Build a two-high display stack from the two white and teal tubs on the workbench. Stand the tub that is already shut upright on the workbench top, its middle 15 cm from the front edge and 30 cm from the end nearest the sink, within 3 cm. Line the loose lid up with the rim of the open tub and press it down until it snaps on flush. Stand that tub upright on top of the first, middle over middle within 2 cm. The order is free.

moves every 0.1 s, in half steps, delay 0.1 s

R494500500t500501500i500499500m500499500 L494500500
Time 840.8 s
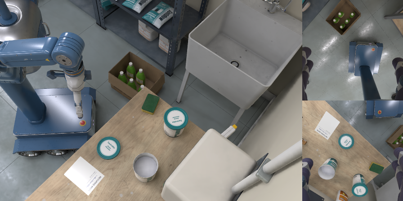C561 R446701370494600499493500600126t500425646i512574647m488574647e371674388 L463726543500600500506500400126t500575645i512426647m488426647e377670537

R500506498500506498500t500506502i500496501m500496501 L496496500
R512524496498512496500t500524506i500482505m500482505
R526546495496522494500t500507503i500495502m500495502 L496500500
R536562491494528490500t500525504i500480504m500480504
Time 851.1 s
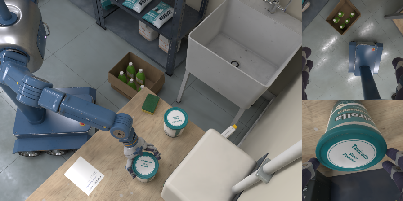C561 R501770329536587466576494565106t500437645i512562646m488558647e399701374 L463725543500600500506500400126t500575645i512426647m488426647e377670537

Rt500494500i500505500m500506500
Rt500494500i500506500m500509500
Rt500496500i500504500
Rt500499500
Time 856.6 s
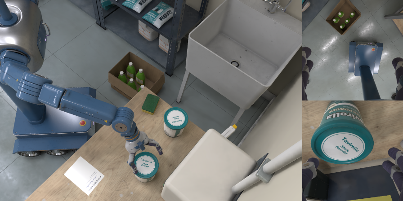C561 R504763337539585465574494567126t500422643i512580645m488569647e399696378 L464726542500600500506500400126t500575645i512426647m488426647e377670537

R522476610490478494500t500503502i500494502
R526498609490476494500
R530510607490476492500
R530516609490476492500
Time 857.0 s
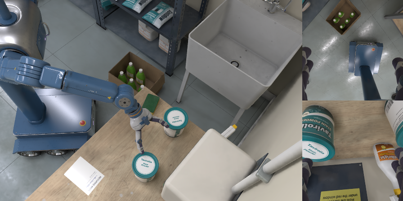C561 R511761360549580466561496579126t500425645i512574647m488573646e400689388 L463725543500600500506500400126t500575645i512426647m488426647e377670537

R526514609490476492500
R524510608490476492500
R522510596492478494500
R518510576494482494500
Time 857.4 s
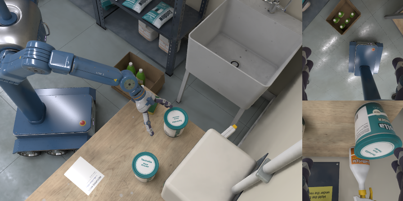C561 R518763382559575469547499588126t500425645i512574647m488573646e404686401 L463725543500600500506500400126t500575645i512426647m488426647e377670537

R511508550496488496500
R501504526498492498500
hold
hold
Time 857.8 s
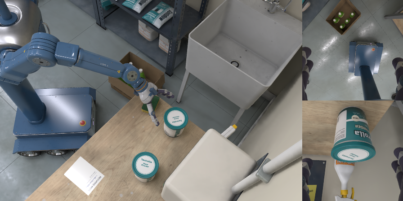C561 R520765390562573472541501591126t500425645i512574647m488573646e405686406 L463725543500600500506500400126t500575645i512426647m488426647e377670537

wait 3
R492498498
hold
hold
R494498498
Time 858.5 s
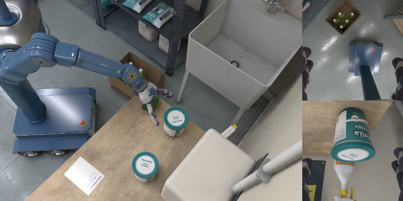C561 R520764390562574472541500591126t500425645i512574647m488573646e405686406 L463725543500600500506500400126t500575645i512426647m488426647e377670537

hold
R492500498
R498508494
R510522488
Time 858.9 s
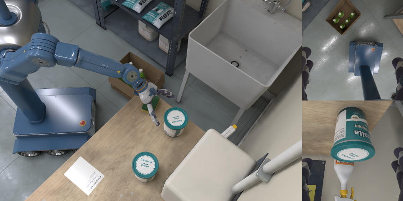C561 R521765389562573472541500591126t500425645i512574647m488573646e406687406 L463725543500600500506500400126t500575645i512426647m488426647e377670537

R520536484
R526542483
R528542483
R526540483
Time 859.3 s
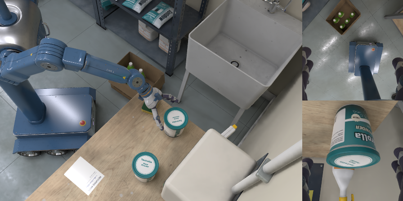C561 R527773386561574472541500591126t500425645i512574647m488573646e413694406 L463726543500600500506500400126t500575645i512426647m488426647e377670537

R522536482
R518532484
R510524490
hold
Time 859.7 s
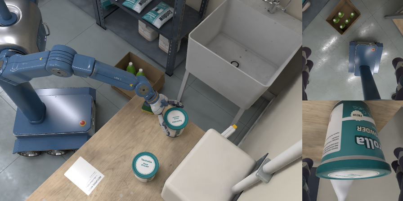C561 R533780384561574472541500591126t500425645i512574647m488573646e419702406 L463725543500600500506500400126t500575645i512426647m488426647e377670537

R492500498
hold
hold
Rt500512500i500488500m500488500
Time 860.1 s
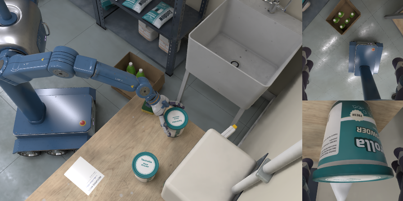C561 R534780384562574472541500591126t500425645i512574647m488573646e419703406 L463725543500600500506500400126t500575645i512426647m488426647e377670537

hold
Rt500511500i500489500m500489500
Rt500507499i500490499m500489499
Rt500506500i500490500m500490500
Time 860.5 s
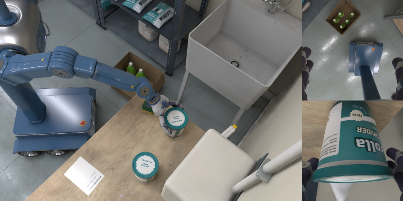C561 R534780383562574472541500591104t500438646i512560647m488559647e419703406 L463725543500600500506500400126t500575645i512426647m488426647e377670537

Rt500506500i500496500m500495500
Ri500496500m500501500
Rt500498501i500498500m500496501
Rt500504502i500493501m500491501
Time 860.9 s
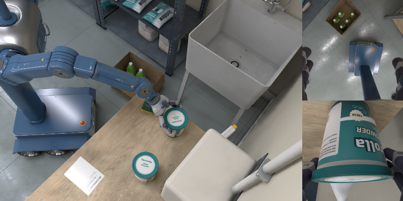C561 R534780383562574472541500591099t500439646i512555647m488556647e419703406 L463725543500600500506500400126t500575645i512426647m488426647e377670537

Rt500510502i500490501m500486501
R488486498t500514502m500488501
R484464496498504500500t500516501i500489500m500486500
R464450491498508498500t500514501
R430450483500514498500
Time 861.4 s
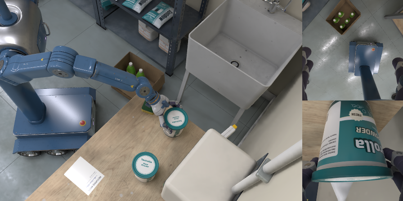C561 R533778383561574472542500591096t500441646i512553647m488555647e418701406 L464726543500600500506500400126t500575645i512426647m488426647e377670537

R400458474500520500500i500488500m500485500
R391470468500524500500
R389486466498526500500
R391496464498526500500
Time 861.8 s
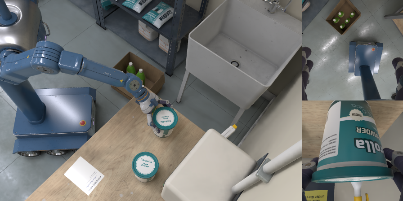C561 R516770378558573464554499584095t500442646i512554647m488555646e403687398 L463725543500600500506500400126t500575645i512426647m488426647e377670537

R393502466498524502500
R391506466500526502500
R393510466500526502500
R397514468498524502500
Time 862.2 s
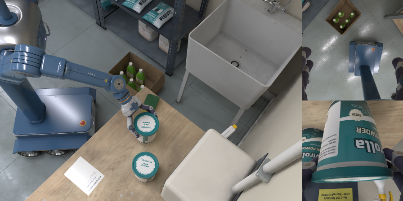C561 R496771371551573455567499574095t500442646i512553647m488555646e391683388 L464725543500600500506500400126t500575645i512426647m488426647e377670538

R411514470498520502500
R432510477500516502500
R456504483500510502500
R474500491
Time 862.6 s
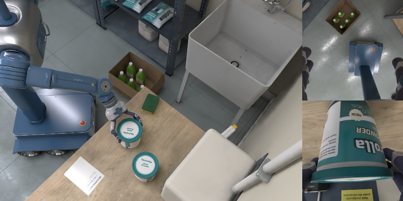C561 R482774367546573450574499567095t500442646i512553647m488555646e385684380 L463725543500600500506500400126t500575645i512426647m488426647e377670538

hold
R490496498
hold
R490504498
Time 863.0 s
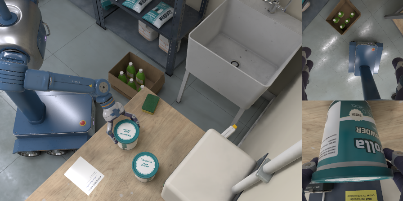C561 R480774366545573449576500565095t500442646i512553647m488555646e384685378 L464726543500600500506500400126t500575645i512426647m488426647e377670537

R488518498
R488524498
R490522496
R492512496
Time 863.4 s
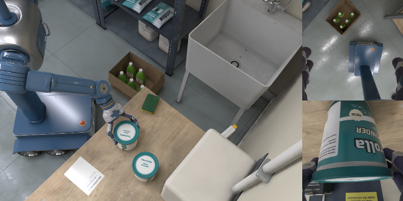C561 R479779366545573449576500565095t500442646i512553647m488555646e386687378 L464725543500600500506500400126t500575645i512426647m488426647e377670537

R490502498
hold
hold
hold
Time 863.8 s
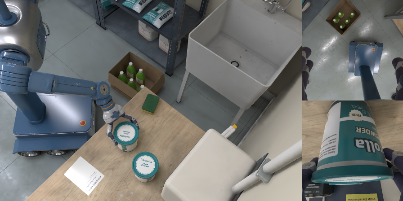C561 R479780366545573449576500565095t500442646i512553647m488555646e386687377 L463725543500600500506500400126t500575645i512426647m488426647e377670537

R492500496t500506501i500494501m500493501
Rt500499500i500500501m500500501
Rt500498500i500502500m500502500
Rt500496500i500504500m500504500
R494500496t500491500i500512500m500511500
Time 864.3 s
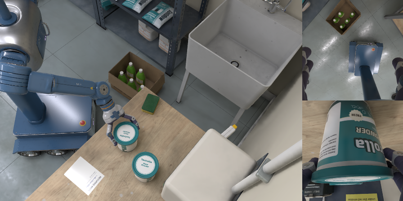C561 R479780366545573449576500565100t500439646i512555647m488557647e386687377 L463725543500600500506500400126t500575645i512426647m488426647e377670537

Rt500484499i500518499m500519499
Rt500485498i500515499m500514499
Rt500494500m500507500
Rt500501501
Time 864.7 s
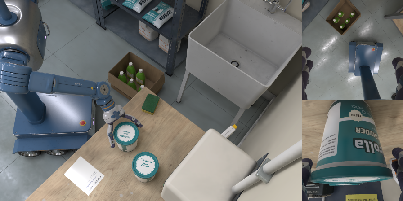C561 R479780366545573449576500565126t500423644i512572646m488574646e387687378 L463726543500600500506500400126t500575645i512426647m488426647e377670537

Rt500503501
R486490502m500499500
R478474514m500499500
R467458525
